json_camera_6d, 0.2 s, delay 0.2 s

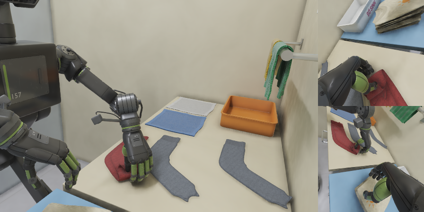R -241 170 519, -4 94 34, 93 -9 36, 48, tips 15 15 124, 21 78 126, 4 78 125, -13 79 121, -27 81 109. L -90 216 729, -14 87 47, -49 -47 73, 30, tips 15 -24 125, 21 -69 125, 4 -69 125, -13 -70 121, -28 -71 109. Base. Camera 1293, 5 -94 -34
{"right": {"position": [-0.241, 0.170, 0.519], "rotation": [-0.369, -0.331, 0.869, 0.928, -0.088, 0.361], "gripper": 0.048, "thumb": [0.015, 0.015, 0.124], "index": [0.021, 0.078, 0.126], "middle": [0.004, 0.078, 0.125], "ring": [-0.013, 0.079, 0.121], "little": [-0.027, 0.081, 0.109]}, "left": {"position": [-0.090, 0.216, 0.729], "rotation": [-0.858, 0.130, -0.497, -0.495, -0.472, 0.730], "gripper": 0.030, "thumb": [0.015, -0.024, 0.125], "index": [0.021, -0.069, 0.125], "middle": [0.004, -0.069, 0.125], "ring": [-0.013, -0.070, 0.121], "little": [-0.028, -0.071, 0.109]}, "base": [0.000, 0.000, 0.000]}

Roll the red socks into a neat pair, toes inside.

{"right": {"position": [-0.241, 0.171, 0.518], "rotation": [-0.369, -0.331, 0.868, 0.928, -0.088, 0.361], "gripper": 0.048, "thumb": [0.015, 0.015, 0.124], "index": [0.021, 0.078, 0.125], "middle": [0.004, 0.079, 0.125], "ring": [-0.013, 0.079, 0.121], "little": [-0.028, 0.081, 0.109]}, "left": {"position": [-0.091, 0.216, 0.730], "rotation": [-0.858, 0.132, -0.496, -0.499, -0.446, 0.743], "gripper": 0.020, "thumb": [0.015, -0.028, 0.124], "index": [0.021, -0.064, 0.125], "middle": [0.004, -0.064, 0.125], "ring": [-0.013, -0.065, 0.121], "little": [-0.028, -0.066, 0.109]}, "base": [0.000, 0.000, 0.000]}
